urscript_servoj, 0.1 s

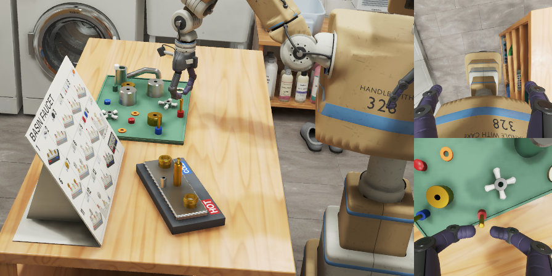R joints 17 145 -126 115 8 28 -93, -136 -593 935, 0 0 -100, -93 38 0, 19, tips 0 -18 130, 0 17 131. L joints 165 -12 -120 81 -41 77 -70, 283 -7 1186, 0 0 -100, 0 -100 0, 126, tips 0 75 146, 0 -74 147. Torso joints 469. Base. Camera 1666 -344 1810, -87 -8 -48, -13 99 8
servoj([0.2916, 2.5256, -2.2034, 1.9994, 0.1395, 0.4825, -1.6265]) # right
rq_move(217) # right
set_thumb([0.000, -0.018, 0.130]) # right
set_index([0.000, 0.017, 0.131]) # right
servoj([2.8747, -0.2164, -2.0905, 1.4133, -0.7172, 1.3403, -1.2162]) # left
rq_move(0) # left
set_thumb([0.000, 0.075, 0.146]) # left
set_index([0.000, -0.074, 0.147]) # left
set_torso([0.469])
set_base([0.000, 0.000, 0.0000])

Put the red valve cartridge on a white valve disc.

servoj([0.2853, 2.4619, -2.2308, 1.9938, 0.1935, 0.4353, -1.6063]) # right
rq_move(216) # right
set_index([0.000, 0.017, 0.130]) # right
set_base([0.000, 0.000, 0.0001])
